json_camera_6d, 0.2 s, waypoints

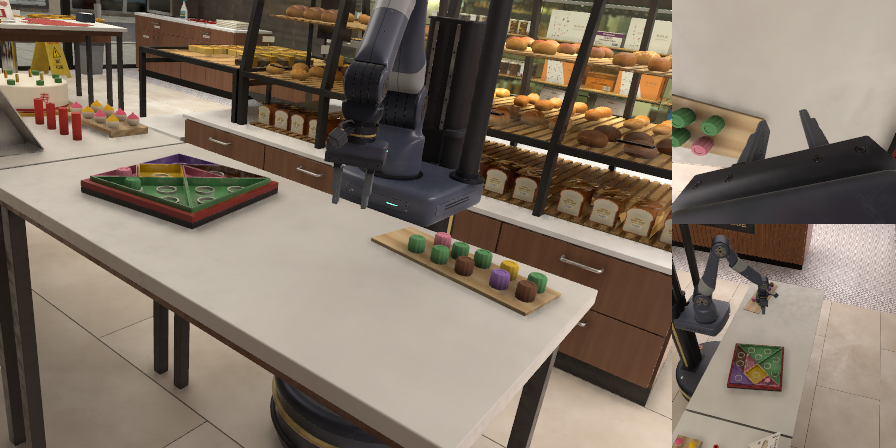R 28 -48 1127, -12 92 37, -97 -19 16, 46. Base. Camera 1269, 11 -93 -36
{"arm": {"position": [0.028, -0.048, 1.127], "rotation": [-0.213, 0.344, -0.914, -0.970, -0.187, 0.156], "gripper": 0.046}, "base": [0.000, 0.000, 0.000]}

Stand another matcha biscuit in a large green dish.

{"arm": {"position": [0.078, -0.038, 1.117], "rotation": [-0.209, 0.343, -0.916, -0.972, -0.177, 0.155], "gripper": 0.046}, "base": [0.000, 0.000, 0.000]}
